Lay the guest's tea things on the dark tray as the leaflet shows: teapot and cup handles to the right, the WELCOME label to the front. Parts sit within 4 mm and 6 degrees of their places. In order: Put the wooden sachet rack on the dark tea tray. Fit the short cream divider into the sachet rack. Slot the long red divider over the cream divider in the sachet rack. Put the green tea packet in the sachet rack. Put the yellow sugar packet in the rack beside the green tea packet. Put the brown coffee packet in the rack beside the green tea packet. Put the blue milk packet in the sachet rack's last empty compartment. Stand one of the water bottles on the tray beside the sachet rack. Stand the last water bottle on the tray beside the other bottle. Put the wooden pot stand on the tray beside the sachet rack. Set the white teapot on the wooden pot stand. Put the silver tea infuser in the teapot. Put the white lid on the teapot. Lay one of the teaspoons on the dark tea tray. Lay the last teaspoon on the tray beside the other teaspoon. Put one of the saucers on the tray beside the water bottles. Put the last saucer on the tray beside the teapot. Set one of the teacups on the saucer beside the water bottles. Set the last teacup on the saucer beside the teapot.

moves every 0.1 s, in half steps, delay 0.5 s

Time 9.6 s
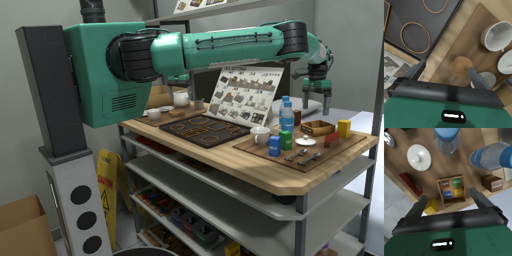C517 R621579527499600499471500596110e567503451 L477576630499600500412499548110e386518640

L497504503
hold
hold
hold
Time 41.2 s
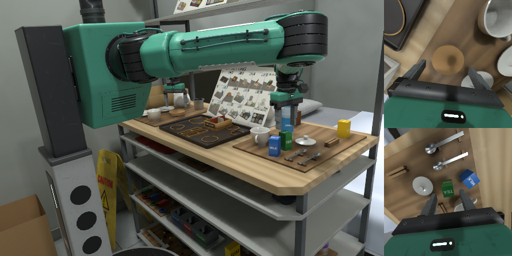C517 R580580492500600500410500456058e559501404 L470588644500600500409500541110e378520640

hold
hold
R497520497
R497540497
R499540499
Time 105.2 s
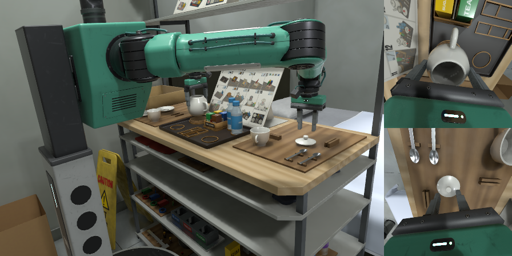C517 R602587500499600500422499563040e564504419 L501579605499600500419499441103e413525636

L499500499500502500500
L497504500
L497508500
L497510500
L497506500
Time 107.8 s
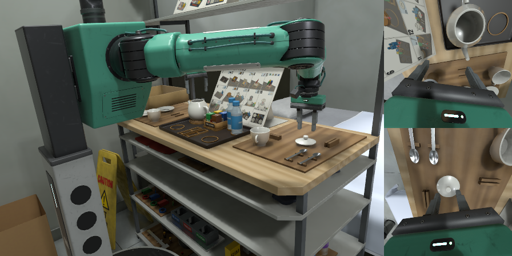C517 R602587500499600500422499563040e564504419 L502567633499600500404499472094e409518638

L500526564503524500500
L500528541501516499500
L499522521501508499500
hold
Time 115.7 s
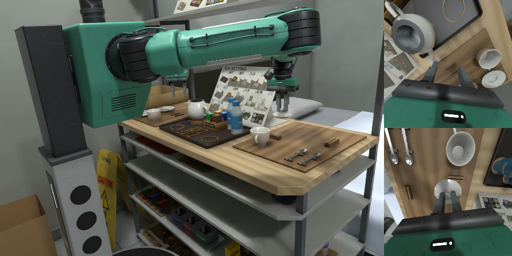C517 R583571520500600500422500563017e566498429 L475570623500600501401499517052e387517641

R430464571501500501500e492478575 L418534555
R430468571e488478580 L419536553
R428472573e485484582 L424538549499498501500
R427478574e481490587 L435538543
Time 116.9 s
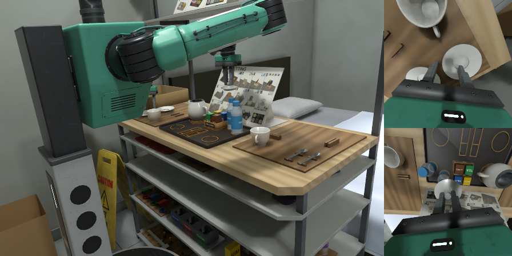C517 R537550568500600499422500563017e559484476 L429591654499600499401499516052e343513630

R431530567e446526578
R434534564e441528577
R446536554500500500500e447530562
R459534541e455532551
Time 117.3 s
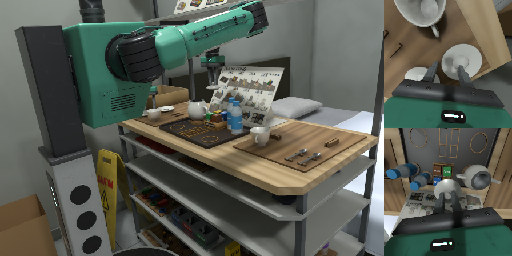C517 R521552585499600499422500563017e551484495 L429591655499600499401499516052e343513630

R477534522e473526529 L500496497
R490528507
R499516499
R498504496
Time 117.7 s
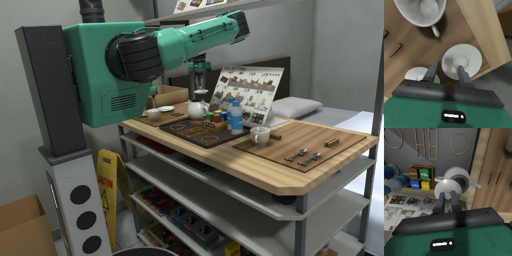C517 R506559601499600499422500563017e539489512 L429591655499600499401499516052e343513630

hold
hold
hold
hold
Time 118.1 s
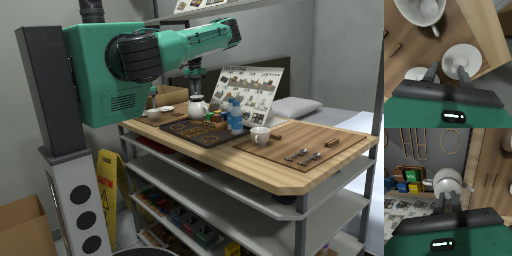C517 R501566606499600499422500563017e532494519 L429591655499600499401499516052e343513630

R501498496 L501498496
R503498491 L503496494
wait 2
L500498497
hold
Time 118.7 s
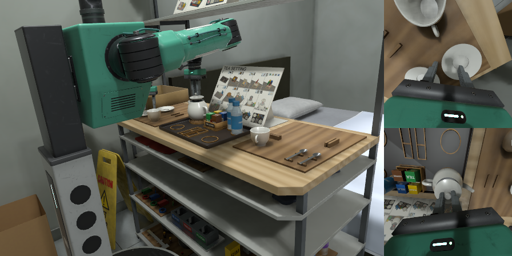C517 R501566605499600499422500563017e532495519 L429591655499600499401499516052e343513630

hold
R499500499504500498500
R499504499
R499508499503500500500
R500512497
R500512497
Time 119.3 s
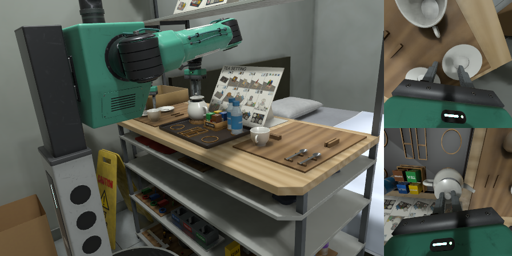C517 R501566605499600499422500563017e533495519 L430591654499600499401499516052e343513630

R500510497
hold
R498500496501500499513
hold
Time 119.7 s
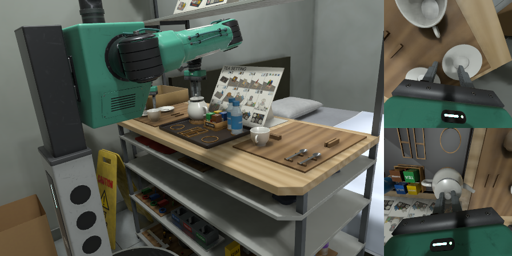C517 R501568605500600501422499563017e533495518 L430591654499600499401499516052e343513630

hold
hold
R500492497
R500474497
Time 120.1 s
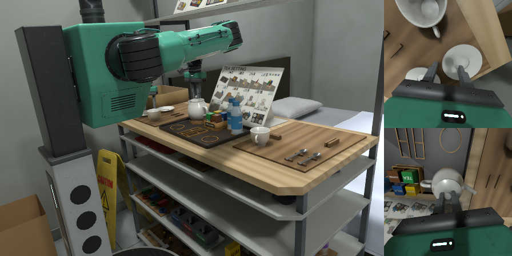C517 R501570605500600501422499563017e533497519 L430591654499600499401499516052e343513630

R504464487500502500500
R517470464500504500500
R529482440500506500497e540480458
R537494417499506501500e553480438
R540500403499504501500
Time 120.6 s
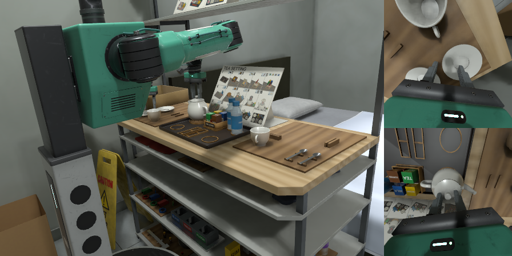C517 R501570605500600502422499563030e533496518 L430591654499600499401499516052e343513630

R538504398499504501500
R535506399499506501500
R534508397e547490415
R534508397500504500500
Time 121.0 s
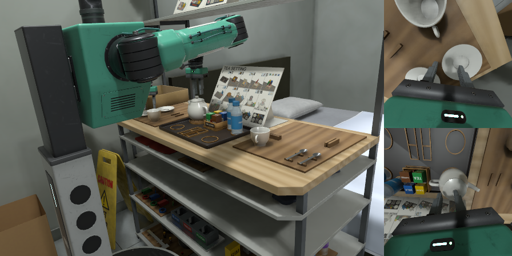C517 R505564598501600502424499565027e539492512 L430591654499600499401499516052e343513630

R534508397499504499500
R533510396497504500500
R535512399499504501500
R538514399499504501500e523502406
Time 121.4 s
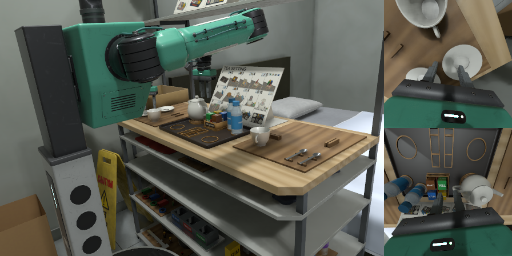C517 R513565577500600501427499568027e552490494 L430591654499600499401499516052e343513630

R540514400497504500500
R541512401499504499500
R545514403500504500500
R547516404499504501500e503510392
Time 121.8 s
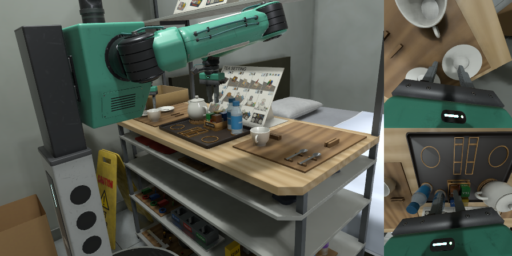C517 R520567555500600501429499570027e561489474 L430591654499600499401499516052e343513630

R551518405497504500500e496510400
R556518409499504499500e490514397
R558520412500506500500e484518397
R563520416e479518409
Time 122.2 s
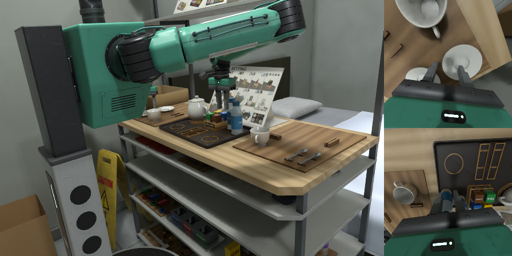C517 R529570533500600501431499572027e566490451 L430591654499600499401499516052e343513630

R566520419499504499500
R569520422499504499500
R573520426497504500500
R576522429497506500500
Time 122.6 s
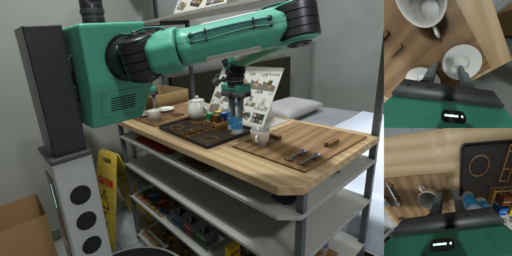C517 R540574513500600501433499574027e565493427 L430591654499600499401499516052e343513630

R579524431499506499500e478510454
R577524436e481506462
R575522441500504500500e485508472
R564524450500506500500
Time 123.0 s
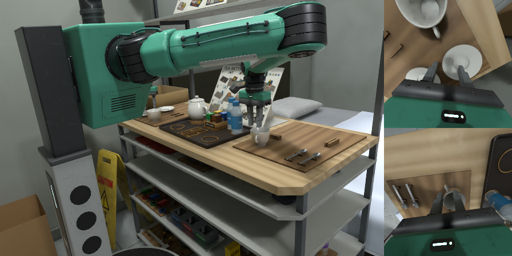C517 R555579496500600501436499576027e559497406 L430591654499600499401499516052e343514630

R544524465499506499500
R523520478
R508510491
hold
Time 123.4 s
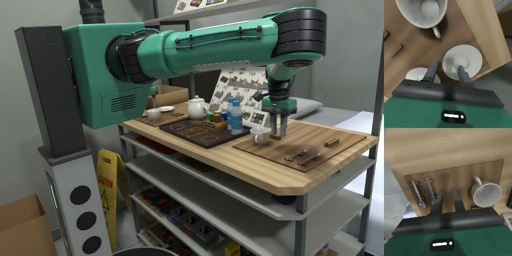C517 R572584481500600500438500579027e554500395 L430591654499600499401499516052e343514630

R499498499
R499498499
hold
hold
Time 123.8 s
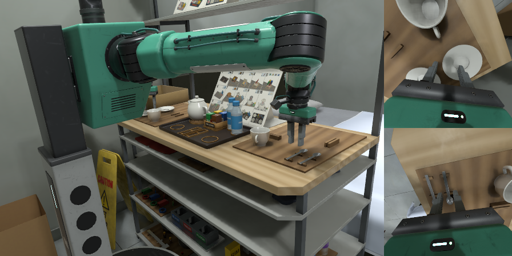C517 R583590473499600499441500581027e552502392 L430591654499600500401499516052e343514630

R496498502
hold
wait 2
R500522500501500499500
R503542500503498500500
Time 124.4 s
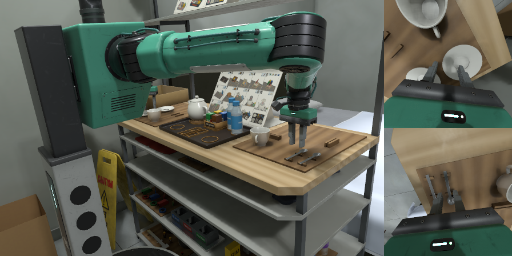C517 R583590473500600499441500581027e552502392 L430591654499600499401499516052e343513630

R501542499
R500530500
R499514499
R499502499
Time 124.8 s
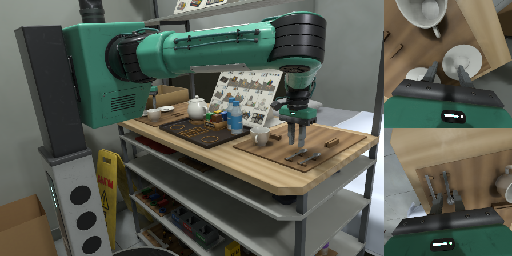C517 R583590473500600499441500581027e552502392 L430591654499600499401499516052e343513630

hold
R499500499500500500473
hold
R499498499
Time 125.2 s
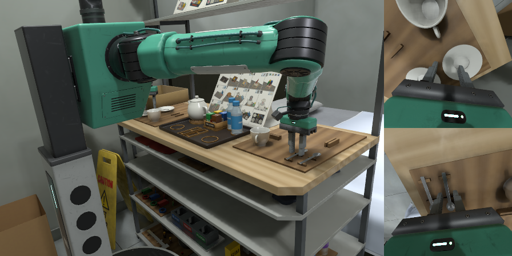C517 R583599473499600500440499580027e554504394 L430591654499600499401499516052e343514630

hold
R499494499
R496482502
R489466506
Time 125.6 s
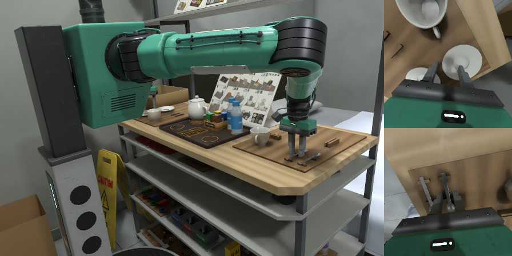C517 R583599473499600500440499580025e554504394 L430591654499600500401499516052e343513630

R472454518e499484499
R454450528e503484506
R436450541e509484517
R422454553e515486528
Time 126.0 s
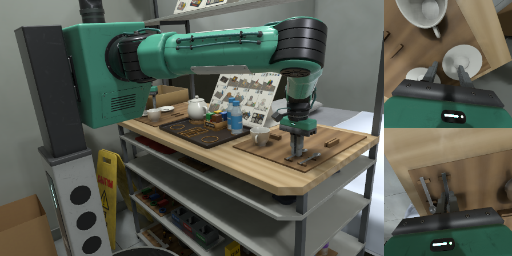C517 R583599473499600500440499580008e554504394 L430591654499600499401499516052e343513630

R415462557e519484538
R412470558e522486546
R413474560e527484559
R414480562e529484571
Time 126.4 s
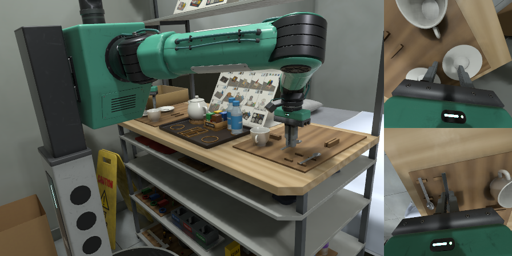C517 R577590477500600500440500580008e553502393 L430591654499600499401499516052e343514630

R416486566e529486585
R414492567e528490593
R416494569501502501500e524492600
R419498572e520494610
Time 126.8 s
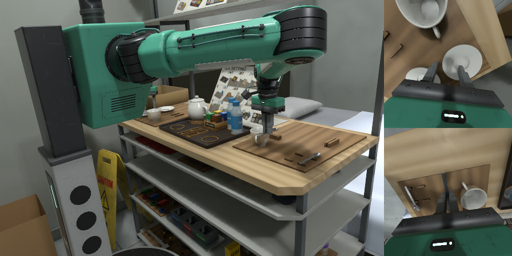C517 R560582490500600500440500580008e557498401 L430591654499600499401499516052e343514630

R420502573e515498616
R421506574
R426510576
R427512577
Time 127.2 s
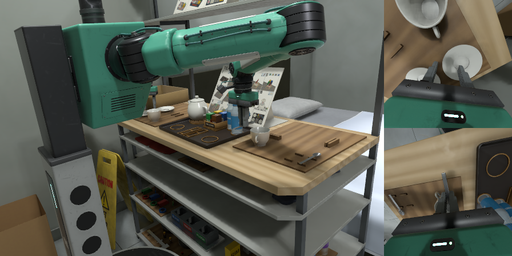C517 R541579504500600500440500580008e563495418 L430591654499600499401499516052e343513630

R429516578e484510622
R431520578
R436522580
R439526580
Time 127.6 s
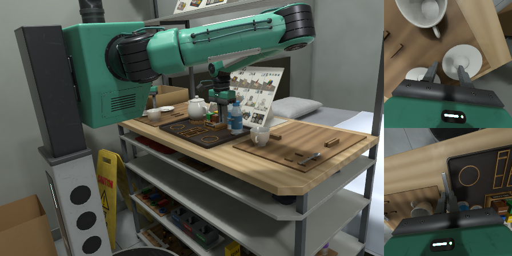C517 R523579520499600500441500581008e566495443 L430591654499600499401499516052e343514630

R440530578e459528602
R443534575
R451534564
R462532549
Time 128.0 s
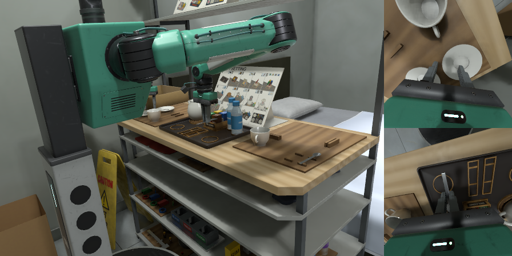C517 R508583538499600499441500581008e563497470 L430591654499600499401499516052e343513630

R478530529
R490528510
R497518500
hold
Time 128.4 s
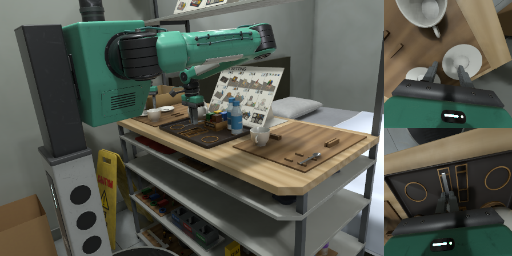C517 R494590556499600499441500581008e555504492 L430591654499600500401499516052e343512630

hold
hold
hold
hold
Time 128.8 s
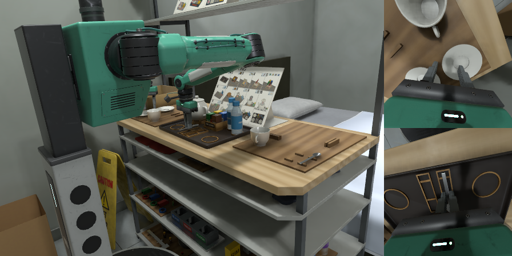C517 R489597564499600500441500581008e549510501 L430591654499600499401499516052e343513630

R501498496
hold
R501498496
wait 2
R500504497499502501500
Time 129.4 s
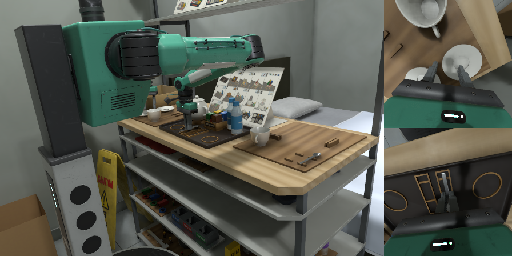C517 R489598564499600500441499581008e549510501 L430591654499600499401499516052e343513630

R501510496497502503500
R501508496
R500502497500500500510
R500498497500500500508
hold
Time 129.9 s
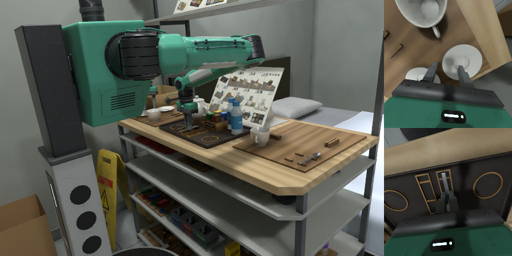C517 R489598564499600500441499581008e549510500 L430591654499600499401499516052e343513630

hold
hold
R498488496
R501474493
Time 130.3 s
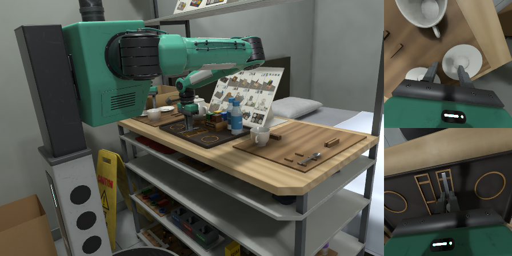C517 R489600564498600499442500581018e549512500 L430591654499600499401499516052e343513630

R516466480
R534464464500500500511
R554464446e536470438
R566468433e542468421
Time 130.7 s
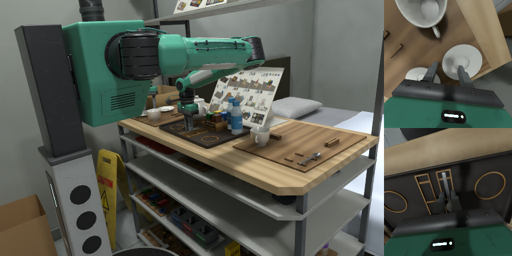C517 R489600564498600499442500581016e549512500 L430591654499600499401499516052e343513630

R570472429e540472411 Le507498504
R570476426500498500500e534478409
R570476426 Le500506500
R572478427
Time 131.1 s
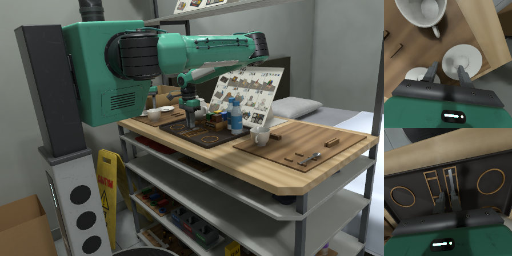C517 R493593560498600499442500581016e553508495 L430591654499600499401499516052e343513630

R571482424
R573484426500500497500e513484399
R573486426e506488401
R573490426e501490400
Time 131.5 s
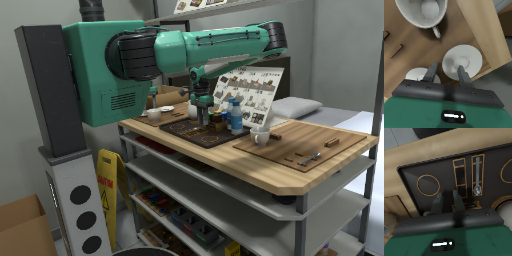C517 R508587545498600499441499581027e562501475 L430591654499600499401499516052e343512631

R573490426
R571492424
R573496423
R574496424
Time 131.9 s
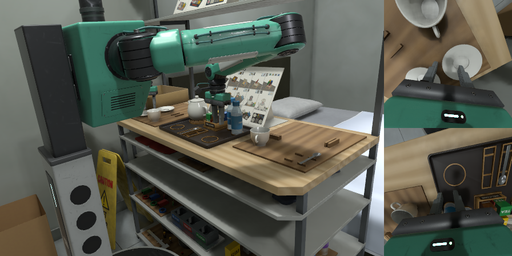C517 R524583529498600500441499581027e566498452 L430591654499600499401499516052e343512630

R573498426e477502417
R573500426e475500424
R573502426e474506431
R573506426e473506433
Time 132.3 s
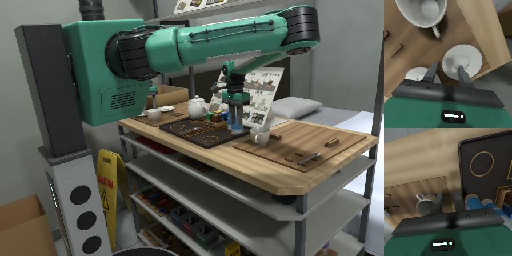C517 R540581513499600500441499581027e566497429 L430591654499600499401499516052e343512630

R571510424e473512444
R572508427500498497500e473510447
R572510427e475512454
R570514426e478510462
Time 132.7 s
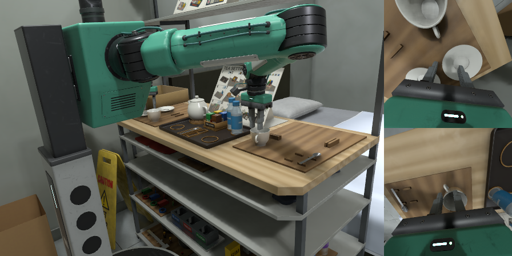C517 R556581497499600500441499581027e560498409 L430591654499600499401499516052e343512630

R565518432e482508472
R559518440e487506479
R544520456e496508493
R525522471e500504500
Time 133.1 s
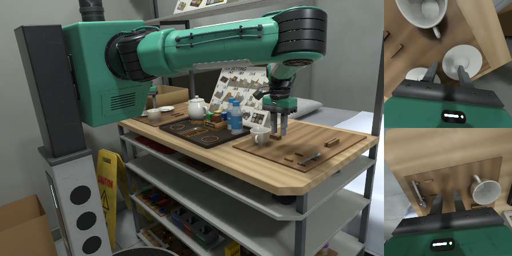C517 R573583481499600500441500580027e554500394 L430591654499600499401499516052e343512630

R510514487
R501504496
hold
hold
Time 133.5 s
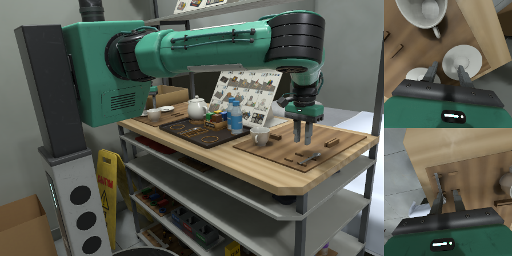C517 R587587467499600500440500580027e549502387 L430591654499600499401499516052e343512630

hold
hold
R497498500
hold
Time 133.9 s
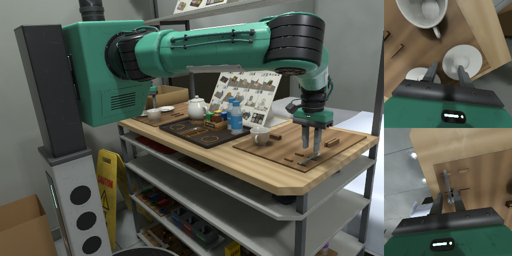C517 R591590463500600500440500580027e549502387 L430591654499600499401499516052e343512630

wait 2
R497522500
R497542500
R499540501
R499530501
R499514499
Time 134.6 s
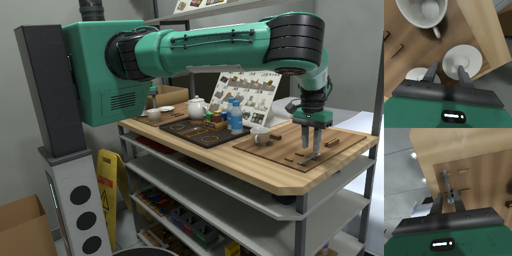C517 R591590463500600500440500580027e549502387 L430591654499600499401499516052e343512630

hold
R499498499
R499498499500500500473
hold
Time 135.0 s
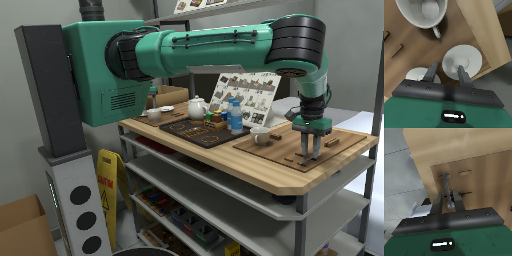C517 R591597463500600500440500580027e550504389 L430591654499600499401499516052e343512630

hold
hold
R497496500
R493484504
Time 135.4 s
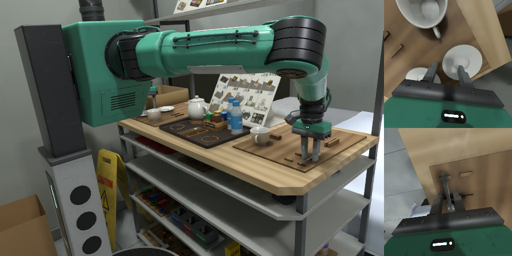C517 R590599463500600500440500580027e551504389 L430591654499600500401499516052e343512630

R486470509
R467462521
R447462533
R430460544e504488507
R421460552e509484514
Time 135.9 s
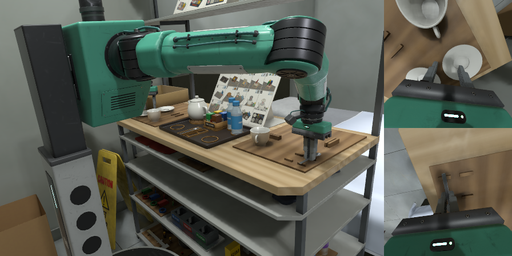C517 R590599463500600500440500580008e551504389 L430591654499600499401499516052e343512630

R415464558501500501500e515486522
R414466559e519490532
R415472560e525488543
R417476562e530486559
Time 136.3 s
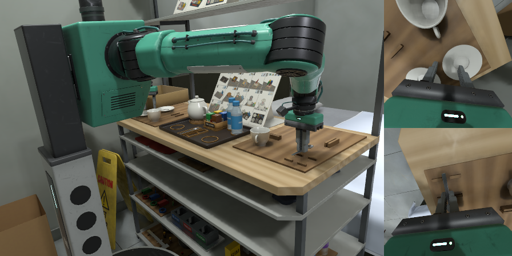C517 R584592468500600500440500580008e550503388 L430591654499600500401499516052e343512630

R417480565
R416486566
R417490567
R420492570e531490598
